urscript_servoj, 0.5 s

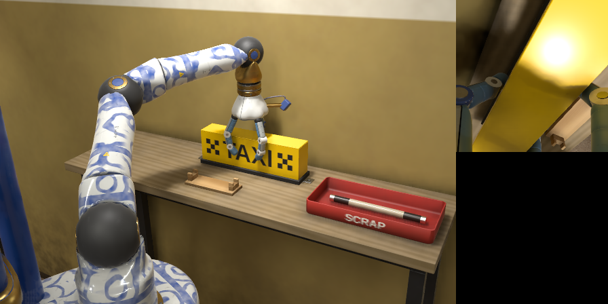R joints 117 -63 89 77 64 96 143, 548 197 63, 1 1 -100, -93 -36 -2, 68, tips 0 -41 148, 34 25 148, -35 24 148. Torso joints 406. Base. Camera -216 -730 581, 55 74 -40, 79 -61 -4
servoj([2.0450, -1.0950, 1.5592, 1.3375, 1.1174, 1.6762, 2.5040])
rq_move(134)
set_thumb([0.000, -0.041, 0.148])
set_index([0.034, 0.025, 0.148])
set_middle([-0.035, 0.024, 0.148])
set_torso([0.406])
set_base([0.000, 0.000, 0.0000])

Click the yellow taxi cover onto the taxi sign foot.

servoj([2.0495, -1.0881, 1.5575, 1.3241, 1.1084, 1.6901, 2.5118])
rq_move(160)
set_thumb([0.000, -0.024, 0.144])
set_index([0.025, 0.012, 0.146])
set_middle([-0.025, 0.011, 0.146])
set_base([0.000, 0.000, -0.0001])
